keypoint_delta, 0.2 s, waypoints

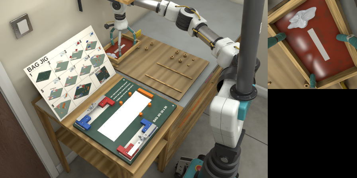R -77 942 1208, 2 100 -1, 12 1 99, 138, tips 0 -78 199, 62 36 200, -66 39 200. Base. Camera 1004, -1 73 68, 100 1 0

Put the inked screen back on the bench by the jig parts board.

R501514499494499465503499538t500494499i542522484m478494495 B500500500
